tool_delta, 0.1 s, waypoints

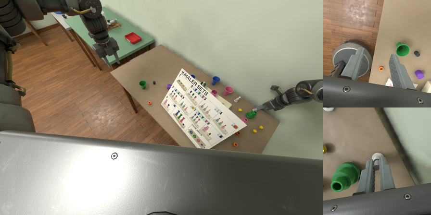R 676 654 351, -8 98 19, 91 0 42, 10. L -278 430 522, 0 100 0, 77 0 64, 45. Camera 1542, 0 88 47, 100 0 0

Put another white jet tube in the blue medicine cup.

R505498491501500500497 L500500500500500499500
